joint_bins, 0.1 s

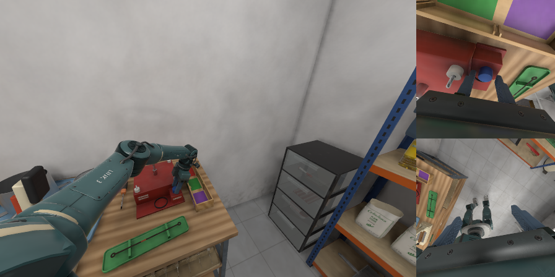R joints 157 35 -121 89 -39 105 -134, 370 -193 1387, 0 0 -100, 0 -100 0, 110. L joints 86 32 -122 43 -79 85 -29, 530 416 919, -31 27 -91, -64 -77 0, 44. Torso joints 488. Base. Head 25 25. Camera 113 39 1449, 82 38 -42, 42 -91 0

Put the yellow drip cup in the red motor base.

128 128 128 128 128 128 128 255 138 134 128 140 127 135 131 166 128 128 128 128 128 128
